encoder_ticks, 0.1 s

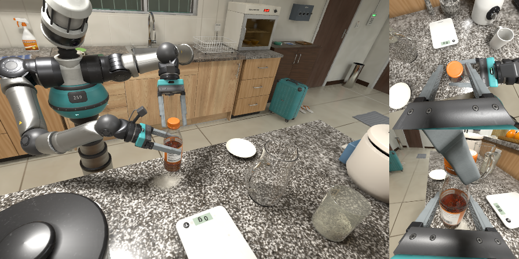R joints 56 -5 -56 82 -122 49 -11, 441 294 141, 23 89 -39, 97 -25 0, 64. L joints -38 103 60 118 89 -70 -147, 441 283 234, 61 -10 -78, -17 -99 0, 56. Torso joints 219. Camera 966 82 599, -73 39 -57, 42 90 8
2686,1993,1413,2983,664,2604,1922,64,1611,3225,2732,3395,3065,1250,371,56,219

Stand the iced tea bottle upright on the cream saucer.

2686,1994,1413,2985,663,2605,1923,58,1611,3154,2728,3440,3027,1316,327,56,219
